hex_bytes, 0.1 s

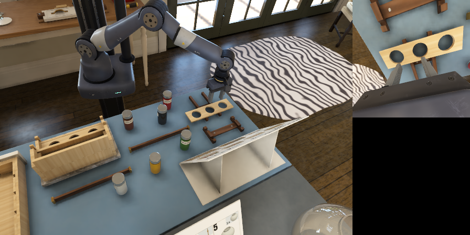R 233 746 782, 0 100 0, -89 0 -45, 54. Base. Camera 820, 4 75 66, 100 -5 0

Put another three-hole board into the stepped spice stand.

8047F87F780D7FC801832800800800
